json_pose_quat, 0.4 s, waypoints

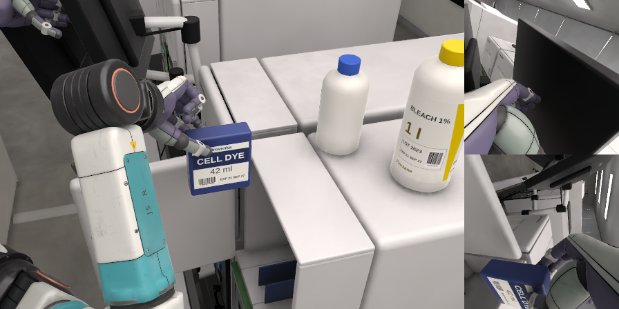R 251 -387 1755, 47 -49 -73, 72 70 0, 26, tips 15 26 122, 24 66 123, 6 67 123, -8 28 64, -17 31 56. L 398 21 1803, 36 -83 -43, -92 -40 0, 93, tips 15 10 122, 21 -103 119, 4 -105 123, -13 -106 119, -28 -102 98. Camera -200 -714 2166, 67 41 -62, 51 -86 -1
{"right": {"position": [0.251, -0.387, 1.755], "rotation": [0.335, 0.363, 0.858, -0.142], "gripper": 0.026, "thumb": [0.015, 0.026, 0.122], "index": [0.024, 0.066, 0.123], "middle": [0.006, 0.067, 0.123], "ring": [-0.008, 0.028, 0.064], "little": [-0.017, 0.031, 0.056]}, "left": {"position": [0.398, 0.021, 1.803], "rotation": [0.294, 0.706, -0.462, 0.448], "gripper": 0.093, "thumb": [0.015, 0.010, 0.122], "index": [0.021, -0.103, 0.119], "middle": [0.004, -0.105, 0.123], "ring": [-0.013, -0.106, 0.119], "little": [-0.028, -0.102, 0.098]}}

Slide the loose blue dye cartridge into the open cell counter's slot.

{"right": {"position": [0.257, -0.392, 1.599], "rotation": [0.345, 0.364, 0.854, -0.139], "gripper": 0.011, "thumb": [0.020, 0.060, 0.107], "index": [0.021, 0.046, 0.117], "middle": [0.005, 0.048, 0.115], "ring": [-0.008, 0.029, 0.064], "little": [-0.017, 0.031, 0.057]}, "left": {"position": [0.299, 0.016, 1.794]}}
